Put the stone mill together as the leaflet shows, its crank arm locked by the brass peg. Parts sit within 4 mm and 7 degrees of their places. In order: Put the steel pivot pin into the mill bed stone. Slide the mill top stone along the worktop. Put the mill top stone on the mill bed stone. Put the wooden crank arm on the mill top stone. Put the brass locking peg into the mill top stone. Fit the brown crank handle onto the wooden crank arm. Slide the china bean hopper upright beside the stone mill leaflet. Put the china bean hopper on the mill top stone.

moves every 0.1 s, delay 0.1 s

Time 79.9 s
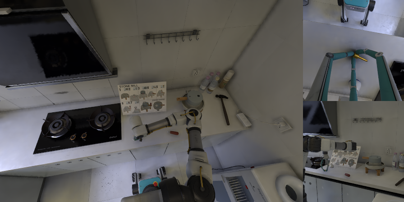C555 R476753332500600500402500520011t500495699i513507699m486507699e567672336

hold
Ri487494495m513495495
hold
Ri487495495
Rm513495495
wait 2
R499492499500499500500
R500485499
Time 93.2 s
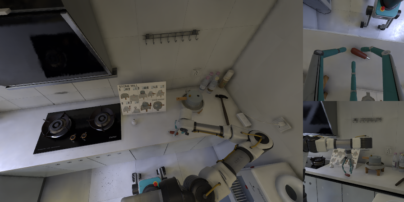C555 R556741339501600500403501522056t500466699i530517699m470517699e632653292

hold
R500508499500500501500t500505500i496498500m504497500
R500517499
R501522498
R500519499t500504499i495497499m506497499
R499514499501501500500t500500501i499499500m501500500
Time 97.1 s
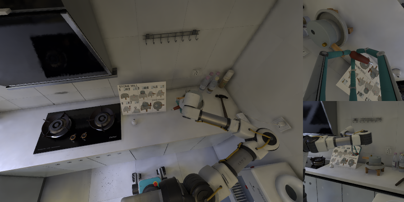C555 R559698378503589545407520468023t500483697i517508699m483508699e631644292

R501467528517486490500
R501471526517487490500
R500474525517488489500i487497496m513496496
R501478523517489488500
R500481521517489487500
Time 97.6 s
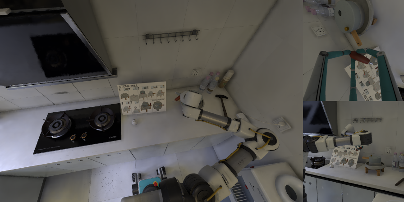C555 R560684392505575566420543458023t500483697i517508699m483508699e631643292

R500484519516489487500i487496496
R500487517516489486500
R500490515516490486500
R500494513516491485500
R500497512516491485500t500504499
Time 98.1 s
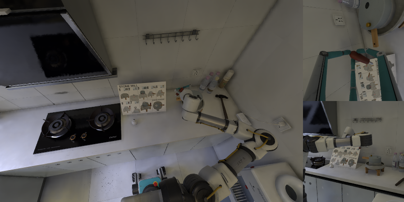C555 R561677401506555583439568460023t500483697i517508699m483508699e631647292

R499501510515492484500e504510494
R499505507515493483500e503510496
R499508505515493483500m513497496e503509496
R499513503514494482500e503513496
R500517501513494482500
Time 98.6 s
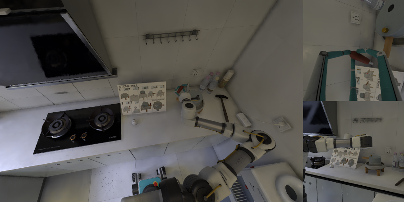C555 R561678407507533594463588472023t500484697i517508699m483508699e632651291

R499521498513495481500m513496496
R498523496512496481500i486497496
R498524495511497482500
R498521495509497485500
R498516496507498489500
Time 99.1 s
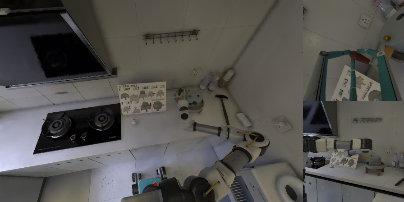C555 R561687406508514599491599487023t500484697i517509699m483508699e632656292

R498510497504499493500
R498506498502500496500
R499503498501500498500e500508498
R500501498501500498500e502506496
Rm514496496
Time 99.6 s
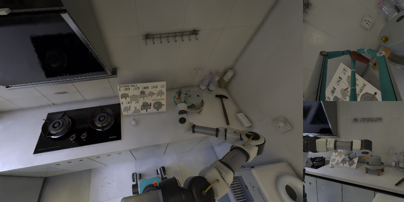C555 R560691406507508599500600492023t500484697i517509699m483508699e631660293

R499499499
hold
hold
hold
R499500498501500500500
R499501498502500500500t500503499
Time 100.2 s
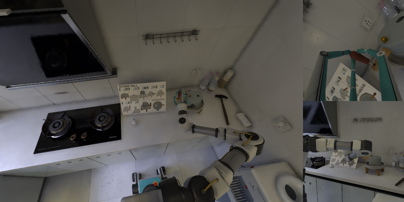C555 R560692406508507599501600492023t500484697i517509699m483508699e631661293

R500504498
R500504499
R499505499
R498504499
R499504498
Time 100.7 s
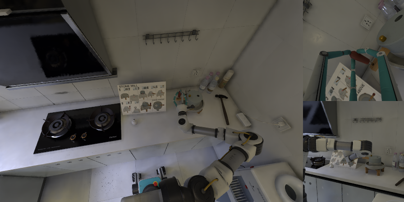C555 R561694406508506600501600494023t500484697i517509699m483508699e631662294

R499503498
hold
R499500499
hold
hold
hold
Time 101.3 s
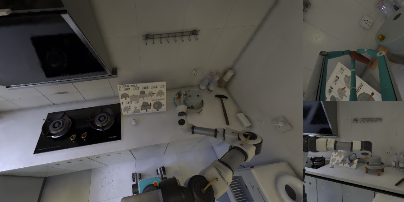C555 R561695406508506600501600494023t500484697i517509699m483508699e630662294

R499501498
R499504498
R499506498
R499506498
R499505498
R499504498
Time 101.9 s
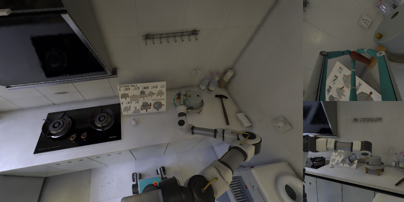C555 R561698406508506600501600494023t500484697i517509699m483508699e630663294

R499503498
R499503499
hold
hold
Rm515497495
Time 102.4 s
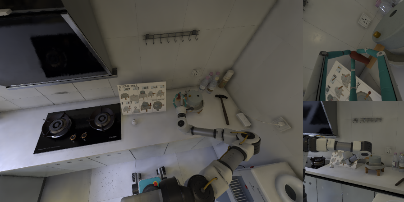C555 R561700406508506600501600494024t500483697i517508699m483508699e630664295

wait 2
R501499498t500510497i478492492m522492492
R502499498t500517494i470488487m530488487
R503499498i470487487m531487487
Rm531488487
R502500499
R502500499m532489487
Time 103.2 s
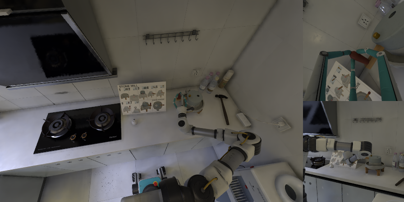C555 R562699406507506600501600494022t500485697i516508698m483507698e630664294

R502500499500500499500
hold
hold
R502500498
hold
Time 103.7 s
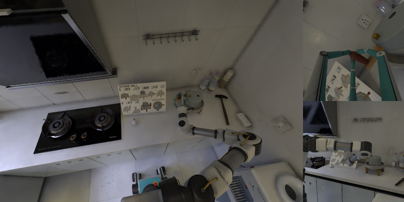C555 R562699406507506600501600494021t500485697i515508698m483507698e631664294

R503500499i472487488m533490486
hold
R504500500
Rm534491486
hold
hold
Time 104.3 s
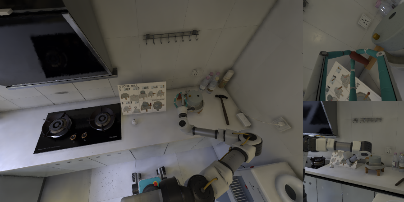C555 R563699406507505600501600494021t500485697i515508698m482507698e632664293

R502500499t500508497i486493495m518496494
R500500499t500499500i500500501m500500501
R498500499i501501500m499500500
R497500499t500499500i501501500m499501500
R497499498t500499500i502502499
R497499498t500498500i502502500m499502500
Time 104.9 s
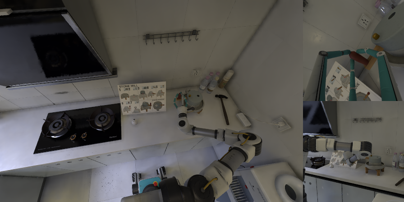C555 R563700406507506600502600494026t500482697i517508698m479507699e631664294

Rt500493501i506504501m496505500
Rt500491502i506504501m496506500
Rt500494502
hold
Rt500499500
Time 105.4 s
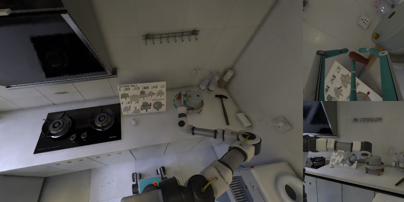C555 R562700405508506600502600494043t500473699i524513699m475514699e630664294

R499497498
R498493495
R497487492
R496483490
R496482490
R496483491498500500500
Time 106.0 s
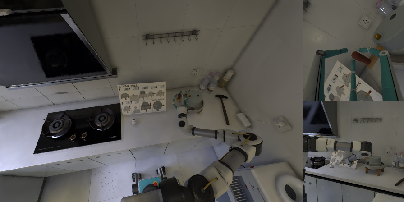C555 R561697404507506600502600494043t500472699i524513699m475514699e631663293

R495484491494500499500
R493485491489499498500i501501501
R490487491485499497500t500496501i504503501m497502501
R486488490481498497500t500494500i506504500m495504500
R481490489479497496500t500495500m496503500e498481504
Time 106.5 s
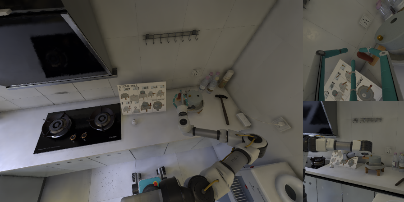C555 R559691400507517598504598483046t500471699i525515700m475514699e633660290

R477493488478496496500i502501500
R474495487477495496500
R471499487477495497500
R468501486477494497500
R464504485478493497500
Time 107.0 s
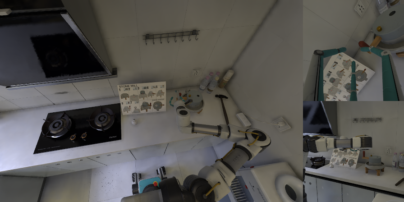C555 R549691395503548588511587452055t500466699i530517700m471517699e630652295

R460506484478491497500
R456509482479489497500
R451512481480488497500e477477524
R447516480482487498500
R445518479485486499500
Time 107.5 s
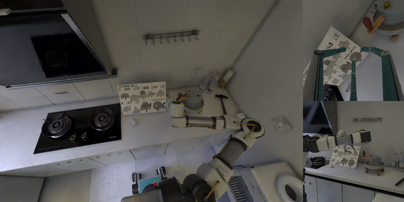C555 R531696386494573568523567430055t500466699i530517700m471517699e620642306

R444521478488486501500
R445522479491485502500
R445523479494485503500
R445525479496485504500e478508519
R445526479499485506500
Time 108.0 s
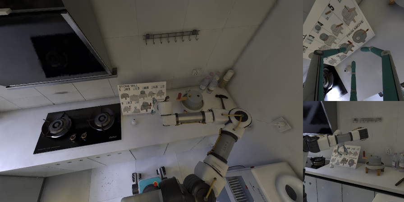C555 R506706376481584551539554426055t500466699i530517700m471517699e608639317

R446528480502484507500
R447531480505484508500
R449532481508484510500
R453532483510485512500
R460531486512486513500
